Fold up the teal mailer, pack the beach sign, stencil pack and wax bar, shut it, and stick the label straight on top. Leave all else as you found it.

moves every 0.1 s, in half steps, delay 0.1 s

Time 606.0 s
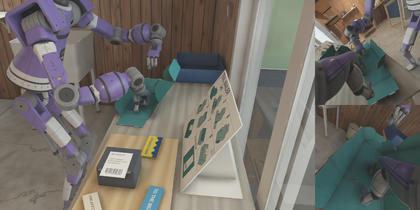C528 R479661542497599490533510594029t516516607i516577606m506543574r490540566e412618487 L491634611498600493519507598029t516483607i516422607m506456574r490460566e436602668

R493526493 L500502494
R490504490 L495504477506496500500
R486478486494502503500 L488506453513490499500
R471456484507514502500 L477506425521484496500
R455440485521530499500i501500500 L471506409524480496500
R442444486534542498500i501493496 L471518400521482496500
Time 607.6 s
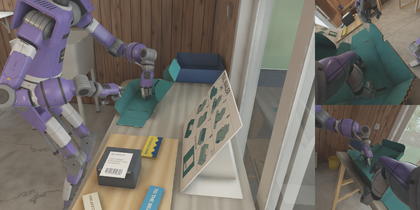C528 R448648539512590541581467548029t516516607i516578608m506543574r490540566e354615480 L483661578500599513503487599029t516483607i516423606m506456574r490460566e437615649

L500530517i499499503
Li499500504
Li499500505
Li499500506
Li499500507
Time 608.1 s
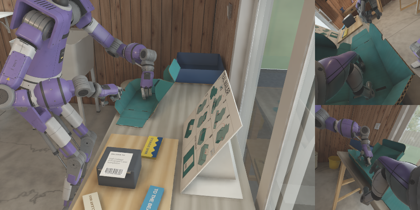C528 R447648539512590541581467548029t516516607i516578608m506543574r490540566e354615480 L483662578501599510503490599030t516483607i516422604m506456574r490460566e436615650

Li499500507
Li499500507
Li499500507
R501500501 Li499499507
Li499499507
Li498499508
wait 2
R520518498497502497500 L498532513i498497507
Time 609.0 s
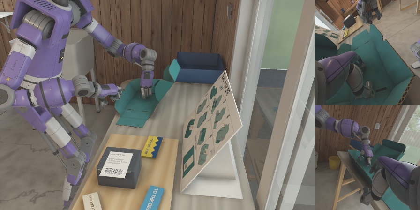C528 R447648539512590541581467548029t516516607i516578608m506543574r490540566e354615480 L483661578501600510503490599029t516483607i516424607m506456574r490460566e436615650

R538534494493504493500 L497532508
R547540491487506490500
R543530490485506490500 L496532513i498494506
R541512488483506491500 Li498492506
R540494487485504490500 Li498491506
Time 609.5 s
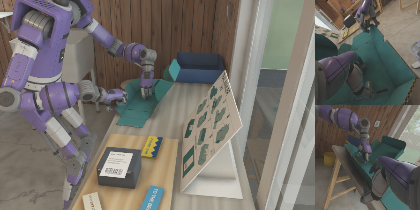C528 R455655537519592534581466548029t516516607i516578608m506543574r490540566e358619483 L483661577501600510503490599027t516483607i516426607m506456574r490460566e437615649

R540486489486498491500 Li498491506
R543486492486494491500 Li498491506
R550488500487490493500 Li498490506
R552488511490486493500
R553484526493480496500 Li498489506
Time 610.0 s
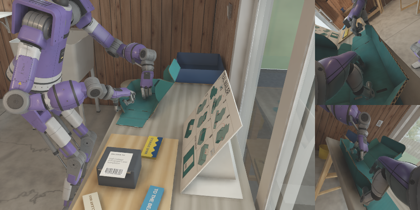C528 R465652535525594523577466554030t516516607i516578608m506543574r490540566e367622484 L483661577501599510503490599028t516483607i516425607m506456574r490460566e436615649

R546484542497478497500
R529484553500486500500e552518525 Li498489506
R510488560t500501499 L496532510i498488506
R496492559t500501499
R494494542500500503500
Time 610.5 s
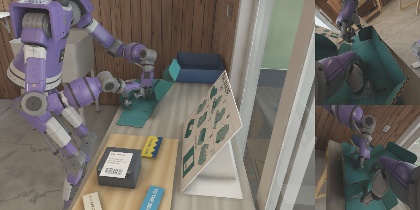C528 R474648546525594523569466564030t516516607i516578608m506543574r490540566e381626487 L483661578501599510503490599028t516483607i516424606m506456574r490460566e436615650

R511480495497502514500
R534464443497506528500 Li497488506
R536466405505514540500
R523480386513518548500
R512492380519522551500t500499500e526464455
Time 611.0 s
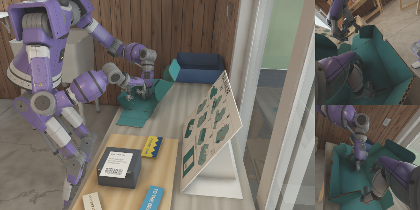C528 R477643541510597522576478561029t516517607i516578608m506543574r490540566e391624485 L483661578501599510503490599029t516483607i516424606m506456574r490460566e436615650

R514498387520522550500e528470465 Li497487506
R529524409526524550500
R548554432529526547500
R560576450530528546500
R561580466529524542500
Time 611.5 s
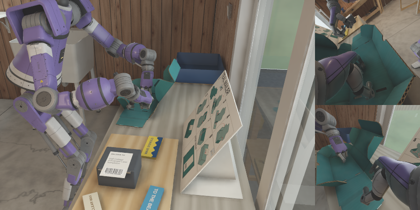C528 R481646516475586544590505542029t516516607i516578608m506543574r490540566e400618479 L483661578501599510503490599029t516483607i516423606m506456574r490460566e436616650

R539560506518510527500
R515532541505496509500
R498514547497488500500
R488502528499486499500
R476492518500488497500
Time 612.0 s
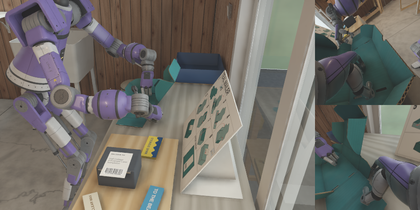C528 R488657519462573557591518539029t516516607i516578608m506543574r490540566e412618486 L483661578501599510503490599029t516483607i516423606m506456574r490460566e436616650

R463484516503490492500 Li498488506
R457482525506492486500
R461486532510492479500
R474492536512486466500i500499499
R487496535511480454500
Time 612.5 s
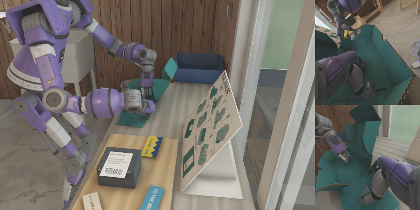C528 R479654525464575556588507547030t516516607i516579608m506543574r490540566e403621485 L483661578501599510503490599029t516483607i516423606m506456574r490460566e436616650

R499500534503476442500
R509504536491478436500
R518504539479486440500
R518504530470496451500
R505494485469496468500
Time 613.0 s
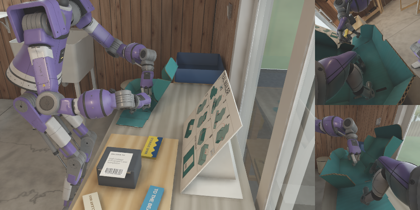C528 R480654534495587549572469562029t516516607i516577607m506543574r490540566e395626490 L483661578501599510503490599029t516483607i516423606m506456574r490460566e436616650

R490488438472488482500
R482488418473474492500i500501501
R480492425472462497500
R479500435472454497500
R476508440473454498500
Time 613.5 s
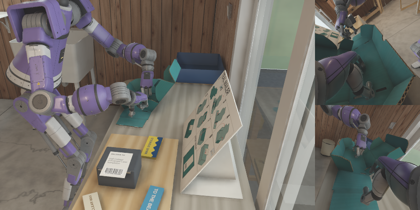C528 R478652521505596526555475580030t516516607i516578608m506543574r490540566e393621481 L483661578501599510503490599029t516483607i516423606m506456574r490460566e436616650

R468522450475454500500 Li498489507
R465530458477456500500
R476522475486470500500
hold
R501502499
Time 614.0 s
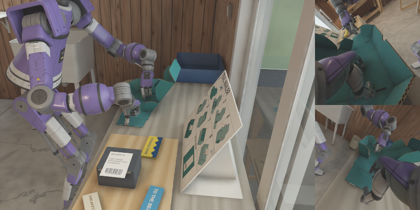C528 R470656508501600507521492597030t516516607i516578608m506543574r490540566e396614473 L483661578501599510503490599029t516483607i516423606m506456574r490460566e436616650

hold
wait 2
R501514501
R500526500 L496530510
R500530500
R501524501
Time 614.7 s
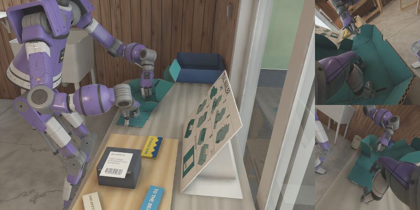C528 R470659508501600507520493598030t516516607i516578608m506543574r490540566e396615474 L483661578501599510503490599029t516483607i516423606m506456574r490460566e436616650

R504516507499500499500
R504508510
R504504510
R503504509
R503504509
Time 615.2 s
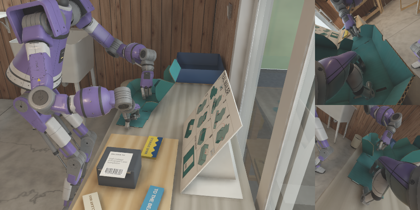C528 R470662510502600506520493598029t516516607i516578608m506543574r490540566e396616475 L483661578501599510503490599029t516483607i516423606m506456574r490460566e436616650

Li498490507
R503506506501500501500
R503506506t501501500
hold
hold
hold
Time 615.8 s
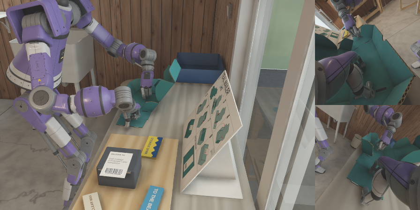C528 R470662510502600506521494598031t516515607i516578608m506543574r490540566e396616475 L483661578501599510503490599029t516483607i516423606m506456574r490460566e436616650

R501504504t500502499
R501502504
R500496506
R501488507
R504478510t500502499e503502503
R505466517t500503499
R505458526
R508456534t500504498
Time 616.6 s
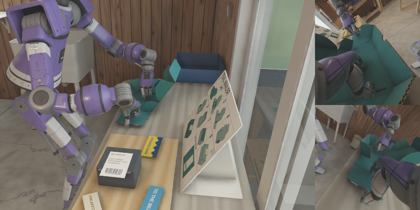C528 R470658511502600506521494598032t516514608i516578608m506543574r490540566e396616475 L483661578501599510503490599029t516483607i516424606m506456574r490460566e436616650

R509464541t500505497
R510472548
R509480550t499506498
R505484528t499505498
R500486500
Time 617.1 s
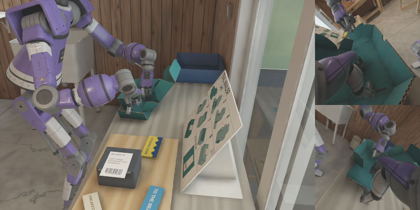C528 R472647518502600505521494598029t516517606i516578608m506543574r490540566e400615476 L483661578501599510503490599029t516483607i516424606m506456574r490460566e436616650

R499476482
R499462482t500498501
R502452490t500497501
R501448496t500497501
R501464499
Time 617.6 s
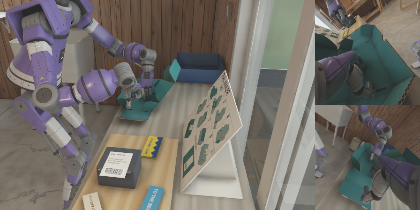C528 R471639517502600507520493598028t516518606i516578608m506543574r490540566e401612473 L483661578501599510503490599029t516483607i516423606m506456574r490460566e436616650

hold
hold
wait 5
Rt500499501i500501502m500500501
Rt501495508i500506510m499501512
Rt503487515i502517516m499510532
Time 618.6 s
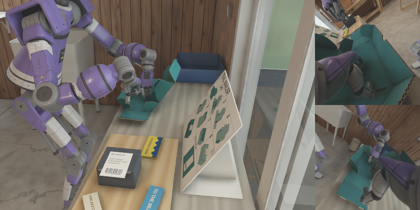C528 R471634517502600507521493598030t516516608i516579610m506543575r490540566e402611472 L483661578501599510503490599029t516483607i516423606m506456574r490460566e436616650

Rt499478515i504523512m499538546
R503502500t499478508i507517505m501559535
Rt498487501i504505501m501550515
Rt499494498i503502499
Rt499498499i502502499
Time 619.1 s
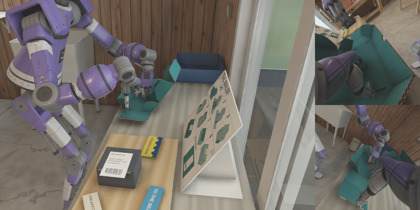C528 R471634517502600507521493598096t516489624i522604625m506602626r490540566e402611472 L483661578501599510503490599029t516483607i516423606m506456574r490460566e436616650

hold
R501502507499508501500t500505501i501491501m500494500
R498502518497524506500t500510501m500488500
R494504534496544510500t500509501i500492501m500488500
R491504548494562511500t500507500i500494500m500495500e474526519
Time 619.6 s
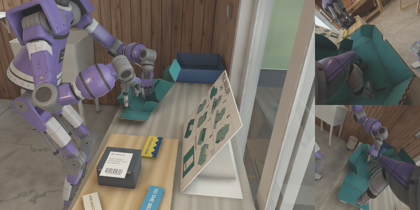C528 R471635519500600505531495595086t515496624i524597625m506596625r490540566e401612473 L483661578501599510503490599029t516483607i516423606m506456574r490460566e436616650

R486504558493572513500t500504500i500496500e478532529
R486504561493576513500t500513501i499492501m500494500r500500498e489536538
R488504559491576514500t500502500i500499500m500498500r499500500e503536547
R489504558491576514500i500501500e514538558
R490504559493576513500r500500501e523538573
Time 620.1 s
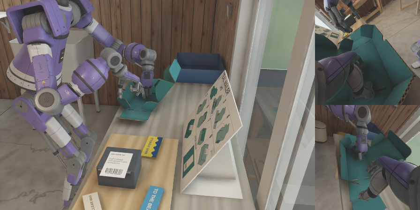C528 R466635533490599501582508557070t515505625i524590626m506590625r490540566e398620480 L483661578501599510503490599029t516483607i516423606m506456574r490460566e436616650

R489508561493576513500
R487524568494562511500
R486554578496536507500
R487572568497514503500
R494562537500504497500
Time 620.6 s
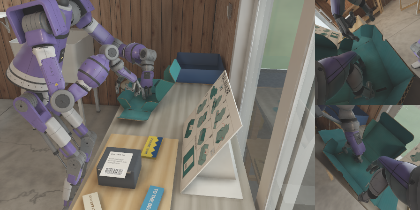C528 R462643551482598503598517511074t515502624i524592625m506591625r490540566e402629500 L483661578501599510503490599029t516483607i516423606m506456574r490460566e436615650

R510536507501500499500
R527514493500500503500
R538504491500500511500
R540508492498500518500
R530516494498500521500
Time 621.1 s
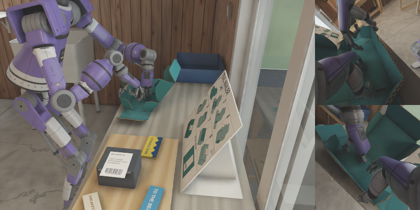C528 R467649552478598503597521510076t516501624i524592625m506591625r490540566e402630503 L483661578501599510503490599029t516483607i516423606m506456574r490460566e436615650

R518522496498500521500t499502501
R507524499498500518500 Li498489506
R501524501t499503501
R499520501499500504500t499504501
R494520500 Li498489507
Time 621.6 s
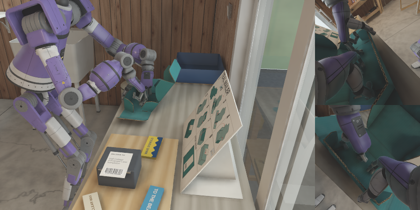C528 R469653552465594502593534510076t515500624i524591625m506590625r490540566e409629506 L483661578501599510503490599029t516483607i516423606m506456574r490460566e436615650

R494522500t500504500 L497516508
R494522500500498506500t500504500m501502501 L497490508
Rm501503501 L501456513506492506500
Ri501503500 L508424517498480513500i499493503
Rm502505501 L519416534493462521500i501505497
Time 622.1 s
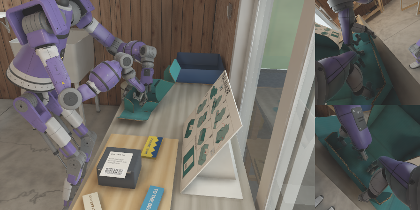C528 R469654552467594502594533510072t515502625i523589625m506589625r490540566e408629506 L483655580498599512499488599034t516483607i514413613m506456574r490460566e437614651

Ri501504500m502506501 L524434554485444531500i501509495
L528454564479432536500
Rt500501500i500505500m502507501 L528464567478430538500i501504498
L530476566479430539500
Rm502507501 L534494564479430539500
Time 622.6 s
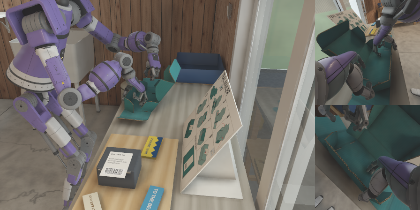C528 R469654552467594502594533510072t515503624i524590625m506589625r490540566e408629506 L488640593470595488451496587029t516483607i516422608m506456574r490460566e434611660

Ri500505500m502508501 L537508564478430538500
Ri500506500 L538514563479432536500
Rm502509501 L537516559481436535500
L529514544484448527500
Rt499500500i501506499 L519510531490464518500
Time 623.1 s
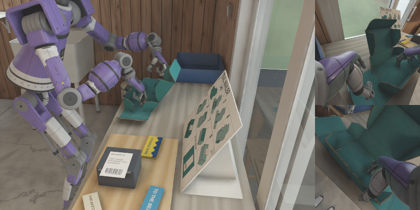C528 R469653552467594502594532510072t515503624i523590626m506590625r490540566e408629506 L496641607460577450413485547029t516483607i516422608m506456574r490460566e426612666

Ri501507499m501509501
Rm501510501
hold
Ri501507499
Rm501511501 L503502500500500500500t500502501i500497501m500500501
Ri501508499 Lt501510509i500488504m499496513r500500506
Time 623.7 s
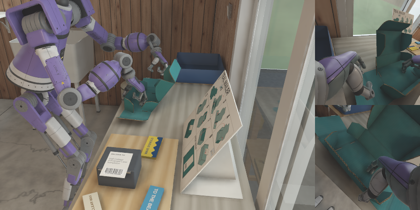C528 R469653552467594502594532510073t515502624i523591625m506590625r490540566e408629506 L498641610462573443409482538029t516483607i516422608m506456574r490460566e424612668

Lt502525513i501467506m498473535r498491529
Rt500499500m501512501 Lt501538506i504458500m497436537r497453547
Rt500499500 Lt498540491i505465494m499423517r493420532
Rt500501500i501508499 Li504481493m500447499r496426507
Rt500501500 Lm500477494r503462493
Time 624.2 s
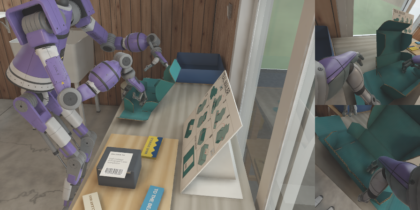C528 R469653552467594502594532510075t515501624i523591625m506591625r490540566e408629506 L498642610462573443409482538096t516526614i520374609m504385614r484397615e424612668

Rm501513501 Lm500491496r504484492
Ri501509499 Lt500502498r503492495
L502510490m500497498
Rt499501500i502509499 L499526470t500501499
Rm501513501 L498540452
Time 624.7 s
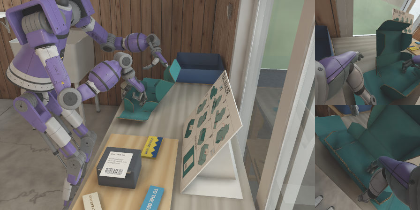C528 R469653552467594502594532510075t515501624i523591626m506591625r490540566e408629506 L498643608462573443409482538096t515536607i521370607m504370608r488369604e424612667

L497544442
Rt499501500m501514501 L496534438500500503500
L490516429498502510500
L484496440494496511500
Rt500501500i502509498 L471490461488484511500
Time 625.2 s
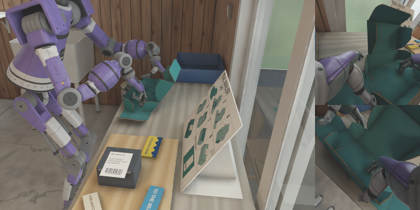C528 R469653552467594501594532510075t515502624i524591626m506591625r490540566e408629506 L495649592459571443410479539096t515536606i521370607m504370608r488369604e425617660

L462492478481468510500
L459492481474456508500
Rm501515501 L462498475473450507500i500501501
L467502468474448505500i500502501
Ri501506499 L477504470477452500500
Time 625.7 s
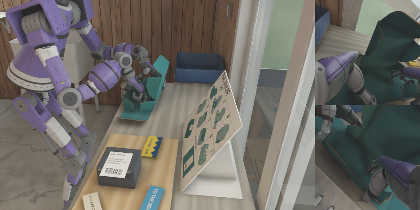C528 R469653552467594501594532510076t515502624i524594625m506591625r490540566e408629506 L487647585478556420403477511096t515536606i521368606m504370608r488369604e410624660

L488506473482460495500i500503502
Rt499501501i501505500 L496510479486472491500
Rm501516501 L500512489495486489500
Ri500504500 L499512496500496489500i500503502m501502501
Rt500501500i500502500m501508501 L500512497502502490500
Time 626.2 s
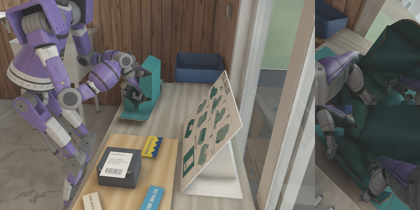C528 R469653552467595502594532510076t515501625i524594625m506591625r490540566e408629506 L485647580504546411402484487096t515537606i521370606m504368607r488369604e392631651

Rt500507500i499496500m500498500r500500499 L501510499m501502501
Rt501516500i499491500m500493499r500500497
Rt501521500i499489501m500490499 L500508497501500499500t495499500i500502502
Rt501512501i500493501m500495500r500500497 L500508497t494499500
Rt500505501i500495501m500501501r500500497 Lt493499500m500501501
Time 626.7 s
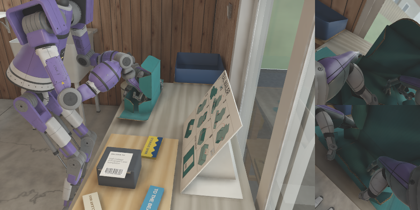C528 R469654552468595502594532510064t515508625i523591625m506582624r490540563e408629506 L485648580505546411402486487096t519537606i521371607m504370608r488369604e391631651

Rt500501500i500498500m500505500 Lt493499500
R503502500500500500500t500501500i500499500m500504500r500500497 Lt492499500
Rt500502500 Li500501501
Rr500501498 Lt492499500
R500502500 Lt492499500i500501500
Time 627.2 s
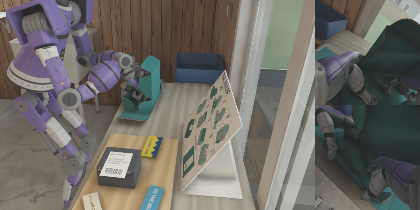C528 R469654552469595503595531510068t515505625i523589625m506587625r490540559e407629506 L486648580505546411402486487096t517537606i521371608m504370608r488369604e391631651

Rt500507500i500496500m500496500r500501499 Lt492499500
R500500500500500500500r500501499 Lt491499500
Ri500496500m500496500 Lm499501500
R503502500 Lt491498501
R503502500t500507500i500496500m500496500
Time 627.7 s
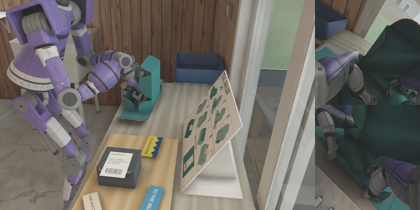C528 R469654552468595502594531510060t515508624i523584625m506583625r490542558e407629506 L486648580505546411402486487096t516537606i521371607m504370608r488369604e391631651

L499510499501502496500i501500501
Rt500503500i500501500m500501500r500500502 L499512499502502493500t490499500
Rt500494500i500509500m500510500r500499505 L499514499503502492500
R499502499499500504500t500488500i500513500m500515500r500498507 L499516499503502492500m501500500
R496502499498500510500t500489500i500510500m500512500r500499506 L497518497502502490500t488498500
R494484500t500492500i500506500m500508500
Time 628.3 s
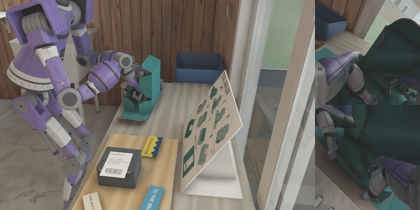C528 R469653552468595502594532510071t515504625i523590626m506589625r490541562e407629506 L486648580506547412402488487096t518537606i521370607m503370608r488369604e390631651

R497464503t500498500i501505500m501507500 Lt486498500i501502500
R500446506m501503500 L500518497t485497500
R501442510500498497500m501500500 Lt484497500
R517450517500484475500i500499500m500499500 Li500501501
R536460526501466446500 Lt483497501
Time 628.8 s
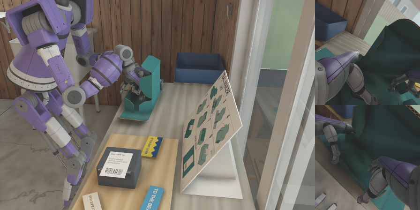C528 R468644553465594502593534510085t515497625i524597626m507597625r490541566e412627508 L486648580506546412401489487096t519537605i522371607m504370608r488369604e390631651

R535478522507466427500
R522494512519472418500 Li499501501
R517502503527478418500 Lt483497500
R521504502530482421500
R535512502530484424500 Li500501501
